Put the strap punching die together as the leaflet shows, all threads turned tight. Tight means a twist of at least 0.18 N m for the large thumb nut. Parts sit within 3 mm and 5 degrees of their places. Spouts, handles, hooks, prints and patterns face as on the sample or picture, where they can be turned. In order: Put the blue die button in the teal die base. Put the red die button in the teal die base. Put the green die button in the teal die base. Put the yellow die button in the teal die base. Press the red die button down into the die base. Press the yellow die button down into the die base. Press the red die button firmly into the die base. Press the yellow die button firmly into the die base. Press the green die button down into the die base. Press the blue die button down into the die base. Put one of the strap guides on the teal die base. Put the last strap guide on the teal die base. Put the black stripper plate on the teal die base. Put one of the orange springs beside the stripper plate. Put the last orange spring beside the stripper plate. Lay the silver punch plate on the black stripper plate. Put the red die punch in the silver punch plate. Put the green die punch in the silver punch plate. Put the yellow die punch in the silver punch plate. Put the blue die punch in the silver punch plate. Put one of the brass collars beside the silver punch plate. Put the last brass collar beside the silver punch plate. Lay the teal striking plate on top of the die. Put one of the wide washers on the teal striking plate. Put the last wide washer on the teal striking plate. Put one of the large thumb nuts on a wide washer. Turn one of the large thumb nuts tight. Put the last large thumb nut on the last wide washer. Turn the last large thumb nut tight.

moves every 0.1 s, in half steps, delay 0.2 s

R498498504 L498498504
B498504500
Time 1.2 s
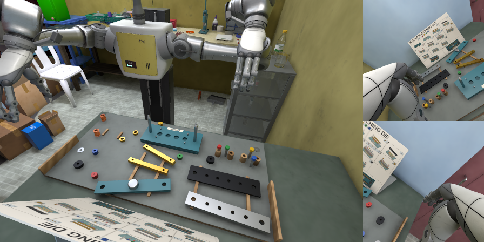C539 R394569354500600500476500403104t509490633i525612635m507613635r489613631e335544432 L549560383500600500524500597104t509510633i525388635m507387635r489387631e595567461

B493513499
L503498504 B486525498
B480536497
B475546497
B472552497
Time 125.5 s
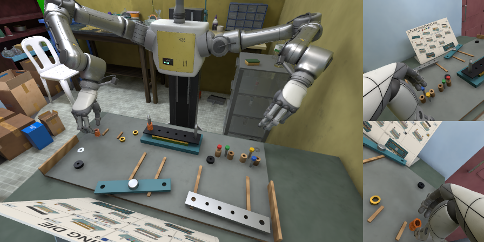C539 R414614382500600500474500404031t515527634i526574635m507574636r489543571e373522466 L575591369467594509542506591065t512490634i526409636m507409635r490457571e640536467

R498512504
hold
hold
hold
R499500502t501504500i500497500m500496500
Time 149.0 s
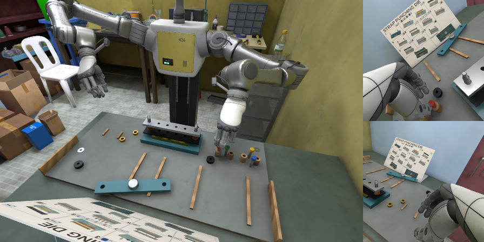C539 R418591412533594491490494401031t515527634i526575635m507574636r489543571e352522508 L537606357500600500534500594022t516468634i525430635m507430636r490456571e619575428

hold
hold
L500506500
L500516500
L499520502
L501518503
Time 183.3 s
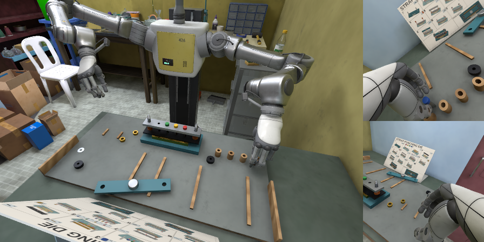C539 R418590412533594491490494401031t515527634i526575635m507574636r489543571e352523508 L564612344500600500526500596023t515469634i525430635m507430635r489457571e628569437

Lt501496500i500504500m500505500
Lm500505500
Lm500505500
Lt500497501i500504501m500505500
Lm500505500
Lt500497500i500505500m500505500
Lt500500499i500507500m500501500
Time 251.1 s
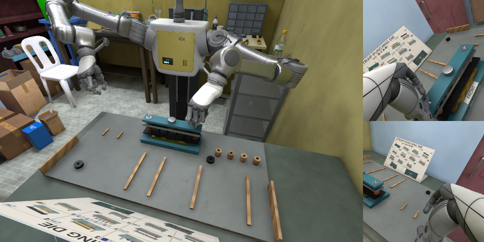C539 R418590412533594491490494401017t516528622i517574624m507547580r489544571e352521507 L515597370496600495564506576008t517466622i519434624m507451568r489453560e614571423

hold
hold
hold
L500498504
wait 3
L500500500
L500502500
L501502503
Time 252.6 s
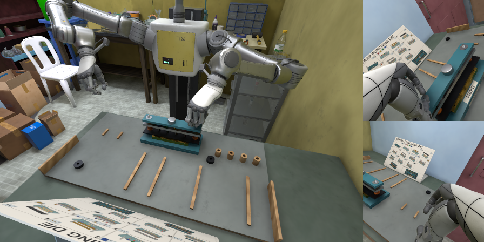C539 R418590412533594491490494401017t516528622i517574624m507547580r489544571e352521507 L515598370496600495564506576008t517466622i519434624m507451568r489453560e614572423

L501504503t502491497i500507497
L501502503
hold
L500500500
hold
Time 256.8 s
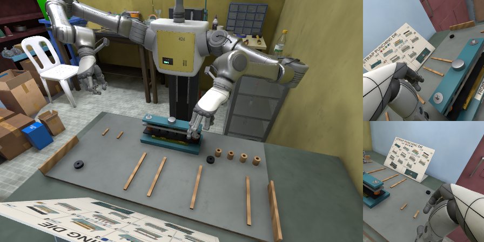C539 R418590412533594491490494401017t516528622i517574624m507547580r489544571e352521507 L519598364496600495564506576096t509507634i525389635m506402636r489457571e615571423

Lt500498500m500502500
L503500499501498498500t501493501i500504500m500509500
L505506494501494498500t502490501i500507500m500512500
L506510492500490500500t502489500i500510500m500511500
L507512490500486500500t502489500i500510500m500511500
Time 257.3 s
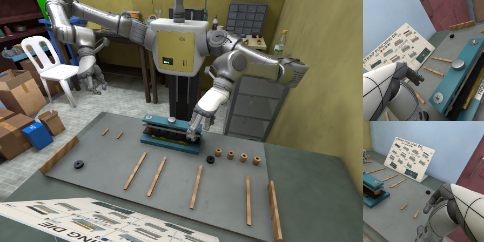C539 R418590412533594491490494401017t516528622i517574624m507547580r489544571e352521507 L520598363497600496564505577100t509507633i525389635m507393635r489457571e615571423

L510514487503484499500t502490500i500510500m500511500
L512518484503482499500t502489500i500510500m500511500
L513520482501480498500t502489500i500511500m500511500
L512520484501478498500t502489500i500511500m500511500
L512520484503478499500t502490500i500511500m500504500
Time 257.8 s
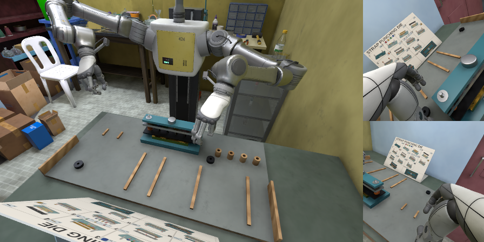C539 R418590412533594491490494401017t516528622i517574624m507547580r489544571e352521507 L522602360498600497553504584067t512490634i525405635m506410635r489457571e614573423

L513522482503478499500t500497500i500510500m500504500
L515522483501480498500t500498500i500505500m500503500
L513520482501480498500t500498500i500504500
L513520482501480498500
L512520484500480500500t500497500i500502500
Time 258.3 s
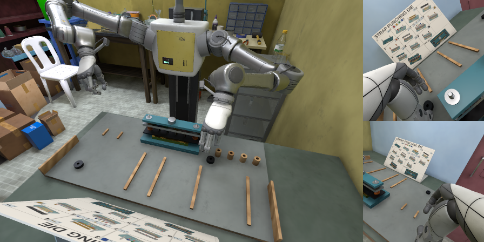C539 R418590412533594491490494401017t516528622i517574624m507547580r489544571e352521507 L525608355499600499536501593043t514479634i525421635m506420635r489457571e612577421

L510520487500484500500t500501500i501500500m500499500
L506518492501488498500t500501500
L504518495501492498500t500496500i500502500m500502500r500500499
L504518497t500499500i499500500m500501500r500500501
L503512499500498500500t500497500i499502500r500500499
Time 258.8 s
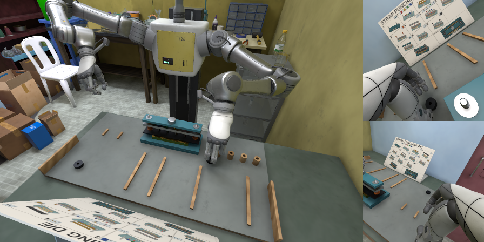C539 R418590412533594491490494401017t516528622i517574624m507547580r489544571e352521508 L528614350500600500521500598040t514477634i526422635m506422635r489457571e609580420

Lt500501500i500499500r500500501
hold
hold
hold
L501508503
L501518503
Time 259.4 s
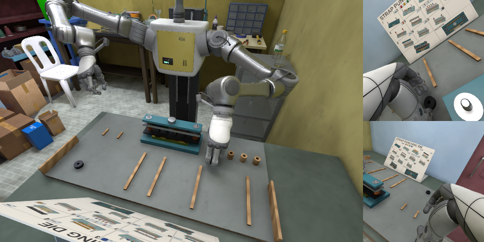C539 R418590412533594491490494401017t516528622i517574624m507547580r489544571e352521508 L529617350500600501518499598037t514476634i525423635m506423635r489457572e609582420

L501522503
L501520503
hold
hold
hold
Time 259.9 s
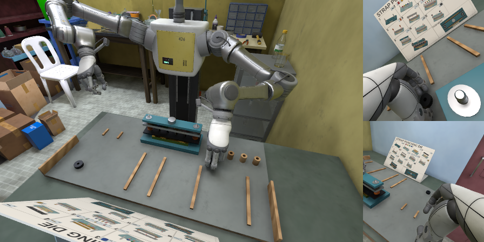C539 R418590412533594491490494401017t516528622i517574624m507547580r489544571e352521508 L529622350500600501518499598037t514476634i525423635m506423635r489457572e609584421

Lt500498500i500503500m500503500
Lt501496500i500505500m500504500
hold
Lt500497500i500505500m500504500
Lt500497500i500505500m500504500
Li500505500m500504500
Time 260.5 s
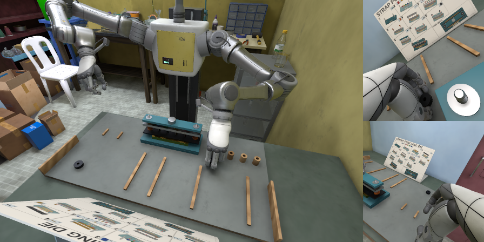C539 R418590412533594491490494401017t516528622i517574624m507547580r489544571e352521508 L529621350500600501518499598030t515472634i525427635m506426635r489457572e609585421

Lt500497500i500505500m500504500
Lt500502500i500500499m500504500
Lt500499500i500501500m501500500
Lt501491498i499505499m500502499r500500498
Lt502482496i499509498m500505498r500500497
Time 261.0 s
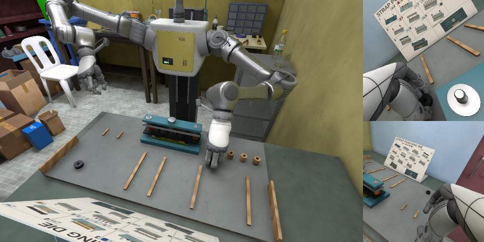C539 R418590412533594491490494401017t516528622i517574624m507547580r489544571e352521508 L529621350500600501518499598025t515473634i526431635m506431635r489457572e609585421

Lt501487497i499506498m500504498r500500497
Lt501487497i499507498m500505498r500500497
L500496500t501487496i498508497m500506497r500500497
L500482500t501485496i498510497m499507497r500500497
L501460503497498501500t501485496r500500497
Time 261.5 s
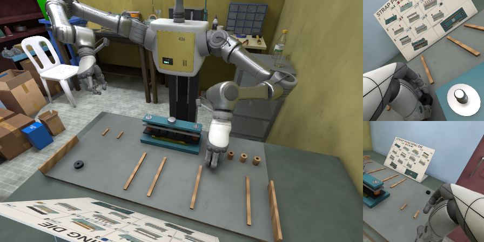C539 R418590412533594491490494401017t516528622i517574624m507547580r489544571e352521508 L529621350500600501518499598022t515470634i526432635m507431635r489456568e609585421

L499434506497494501500t501484496m500507498r500499497e497466488
L495412511500490500500t501483495r500499497e490454480
L490408517502482501500t501482495i499510497r500499497
L484422526502472501500t502480494i499511497m500508497
L481446531501464498500t502479494i498512497m499509497r500499498
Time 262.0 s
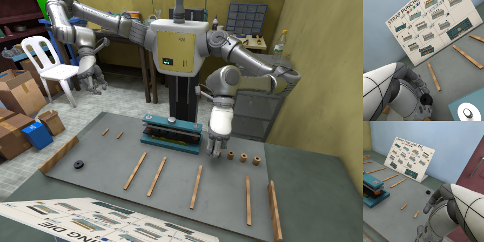C539 R418590412533594491490494401017t516528622i517574624m507547580r489544571e352522508 L528609350500600500514500599022t515470634i525432635m507432635r489456564e609578419

L481464531501462498500t502479494
L479474532501462498500t502479494r500499499e458484472
L479478532500462500500t502480494i498512496m500509496r500499499e457474473
L479478532500464500500t502480494e463462476
L481476531503464499500t501480494e458458476
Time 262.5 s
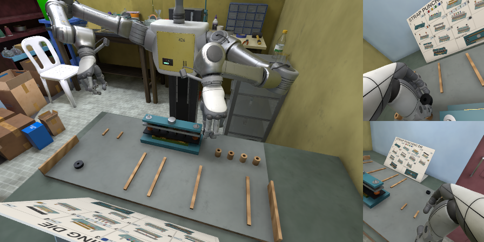C539 R418591412533594491490494401017t516528622i517574624m507547580r489544571e352522508 L523595358500600500480500598021t515469634i526432636m506432635r489454561e600572412

L480478533503462499500t501480494e460444477
L479476532500462500500t501480494e464418483
L484484530501466498500t501480494e467412489
L486486526502470501500t501480494e468420494
L490504522502476501500t501480494e473444496
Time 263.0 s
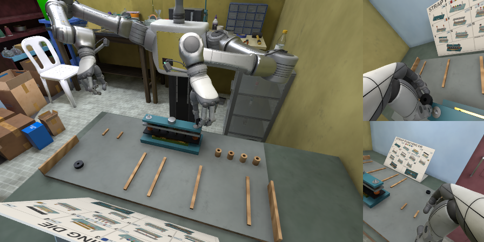C539 R418590412533594491490494401017t516528622i517574624m507547580r489544571e352522508 L517590366500600500448500585021t515469634i526433636m507432635r489454560e591558407

L494522513502486501500t501480494e487470499
L499526506t501480494e494488499
Lt501480494e496494500
L502500501500500500500t501480494
Lt501480494
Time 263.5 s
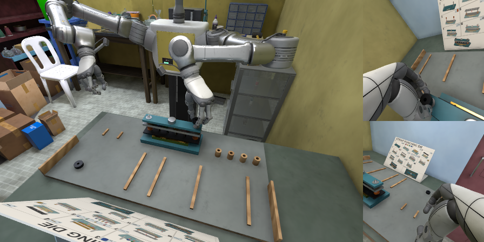C539 R418590412533594491490494401017t516528622i517574624m507547580r489544571e352522508 L515593370500600501436499577021t515469634i526433636m507432635r489454560e587545406

Lt501480494
L502500501t501480494
L504502502t501480494e502494501
L504502502t501480494e499486502
L502502501t501480494e499486502
L502502501t501480494e499488502
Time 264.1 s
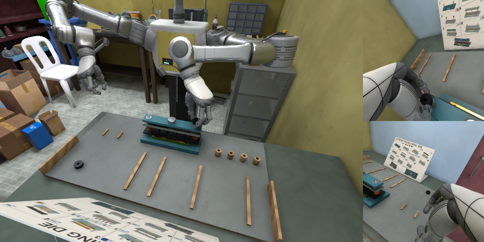C539 R418590412533594491490494401017t516528622i517574624m507547580r489544571e352522508 L515593370500600501436499577021t515469634i526433636m507432635r489454560e587543407

L502504501t501480494e499488502
L501504503t501480494e497488501
L501504503t501480494m500508497e497488501
L501504503t501480494e493486501
L501504503t501480494e493488501
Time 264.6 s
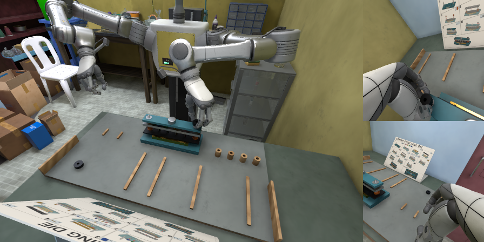C539 R418590412533594491490494401017t516528622i517574624m507547580r489544571e352522508 L515595369500600501436499577021t515469634i526433636m507432635r489454560e587539407

L501500503500514500500t501480494e507482508
L501502503500540500500t501480494
L501502503500562500500t501480494e549496523
L501500503501574503500t501480494e564514528
L501500503501576503500t501480494
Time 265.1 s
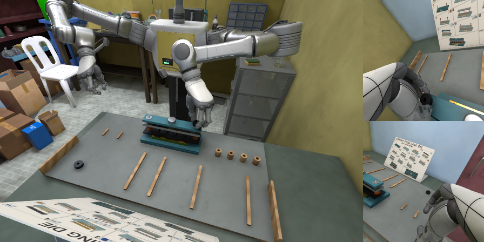C539 R418590412533594491490494401017t516528622i517574624m507547580r489544571e352522508 L516596369500600501447500585021t515469634i526433636m507432635r489454560e589535409

L501502503499574502500t501480494
L501500503500554500500t501480494
L501500503500526500500t501480494
Lt501480494
Lt501480494
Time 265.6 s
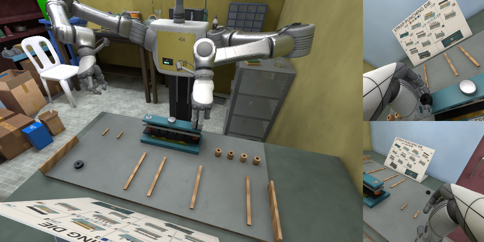C539 R418590412533594491490494401017t516528622i517574624m507547580r489544571e352522508 L516596369501600501506499600021t515469634i526433636m507432635r489454560e604538417

Lt501480494
Lt501490497i499506498m500504498
Lt500501500i500501500m500501500
Li500499500m500499500
hold
Lt500501500i500499500m500499500
Li500499500m500499500
Lt499505500i500495500m500495500r500500501
Lt499506500i499490499m500492500r500502505
Lt499504500i499492499r500503507
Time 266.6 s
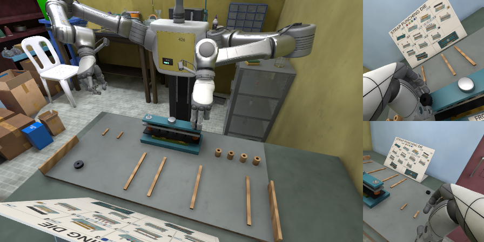C539 R418590412533594491490494401017t516528622i517574624m507547580r489544571e352522508 L516596370501600501509499600026t515472634i526430636m507430635r489454560e605538418

Lt500501500i499496500m500497500r500503507
L502498501r500501506
Li500501500r500500504
L501498498
L496498494499500502500
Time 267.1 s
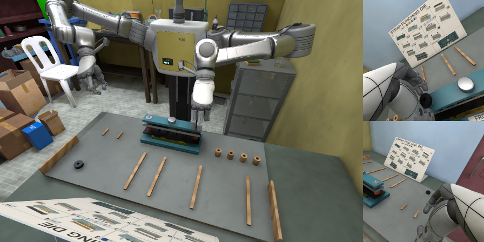C539 R418590412533594491490494401017t516528622i517574624m507547580r489544571e352522508 L516596369501600501509499600038t514476634i525422636m507422635r489457568e605538418

L501500489499498502500r500500501
L515500487497492501500
L525498485498488499500
L525498483500486500500t501497500
L520500481500486500500t501495500
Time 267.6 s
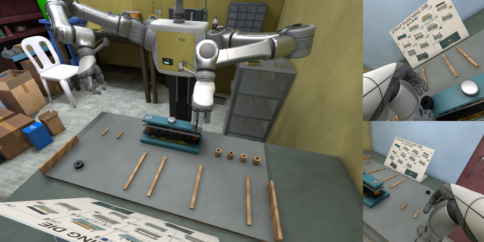C539 R418590412533594491490494401017t516528622i517574624m507547580r489544571e352522508 L516596367500600500506500600040t514479634i525423635m507422635r489457571e605539418

L511500476500486500500
L500500476500486500500t501495500
L493498477498486499500
L484498482498486499500t501495499
L477498487500486500500
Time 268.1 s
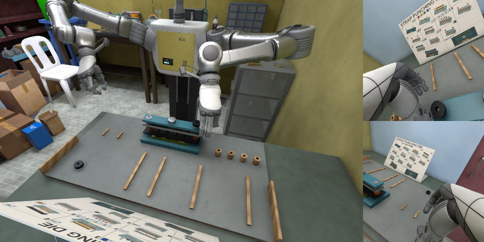C539 R418590412533594491490494401017t516528622i517574624m507547580r489544571e352522508 L521596361500600500494500600039t514477635i525423635m507422635r489457571e604539417

L476498495500486500500e461494480
L475498502498486499500t500502500e465496481
L476498509498486499500t499504500
L480498515500486500500t499505501
L485498522500486500500t499506501
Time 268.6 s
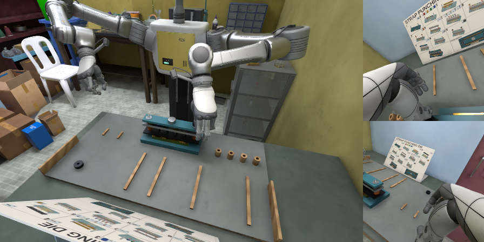C539 R418591412533594491490494401017t516528622i517574624m507547580r489544571e352522508 L516596358500600500481500598032t515471633i525423635m507422635r489457571e596539412

L492498527500486500500t499506501
L500500529500486500500
L511500529500488500500t499507501
L519498526500488500500
L524498520500486500500
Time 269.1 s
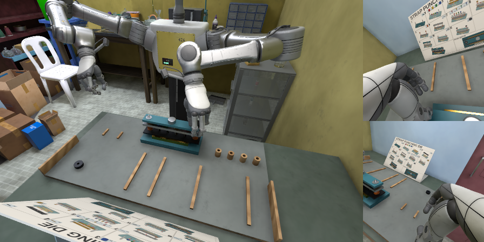C539 R418591412533594491490494401017t516528622i517574624m507547580r489544571e352522508 L512596363500600500468500595036t515474634i525423635m507422635r489457571e591539410

L526500514500486500500
L528500511500486500500t500499500
L529500505501486498500t500498500
L529498498501488498500t501496500
L528498493500488500500
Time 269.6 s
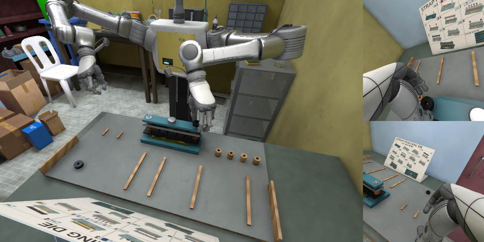C539 R418590412533594491490494401017t516528622i517574624m507547580r489544571e352522508 L517596368500600500456500590042t513480635i525423635m507422635r489457571e594538411

L522498486500486500500t501495499
L516500479500486500500t501495499
L507500477500486500500t501494499e484496492
L497498474500486500500t501494499
L486498478498486499500
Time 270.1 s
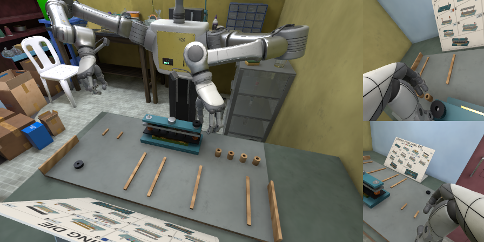C539 R418590412533594491490494401017t516528622i517574624m507547580r489544571e352522508 L524596365500600500446500584040t514479634i525423635m507422635r489457571e596538412

L481500484498486499500
L478498490500486500500
L477498498500486500500t499504501
L474498503498486499500t499505501e460492486
L477498511498486499500t499506501e463484489
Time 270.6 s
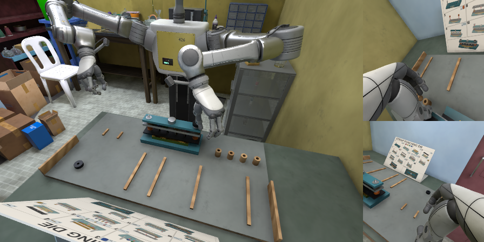C539 R418591412533594491490494401017t516528622i517574624m507547580r489544571e352522508 L521596359500600500435500576032t515470633i525423635m507422635r489457571e589538409

L480498519500486500500t499507501e468484492
L486498525500488500500t499507501e476484495
L495500531500488500500t499507501e480480500
L504498530500486500500e488484501
L512498530500486500500e494482504
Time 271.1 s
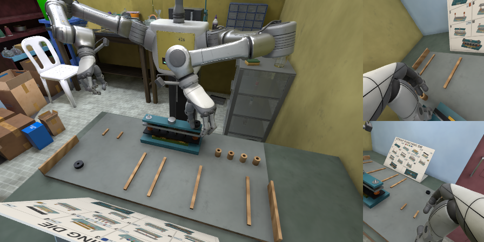C539 R418590412533594491490494401017t516528622i517574624m507547580r489544571e352521508 L516596362500600500426500568036t515474634i525423635m507422635r489457571e581534406

L512498521500490500500e498486504
L508498511t500499500
Lt500498500
Lt500497500
Lt501496500
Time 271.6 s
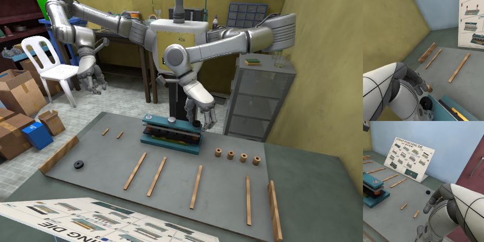C539 R418590412533594491490494401017t516528622i517574624m507547580r489544571e352522508 L517596368500600500420500560041t514480635i525423635m507422635r489457571e581530408

L506498505
L515498511t501495499e508488506
L525498514t501495499e515480511
L528496511t501494499e518482513
L530498501e519490511
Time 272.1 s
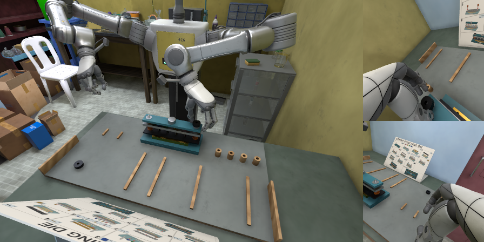C539 R418590412533594491490494401017t516528622i517574624m507547580r489544571e352522508 L518596369500600500420500560040t514479635i525423635m507422635r489457571e582529408

L529498489t501494499
L525500481t501494499
L516500474
L506500472
L495498473
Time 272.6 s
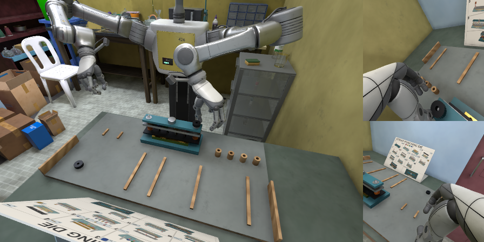C539 R418590412533594491490494401017t516528622i517574624m507547580r489544571e352522508 L525596368500600500420500560037t514476634i525423635m507422635r489457571e587526411

L487498476t500500501
L480498482t500502501
L475500488t499504501
L473500496t499505500
L473498505t499506500
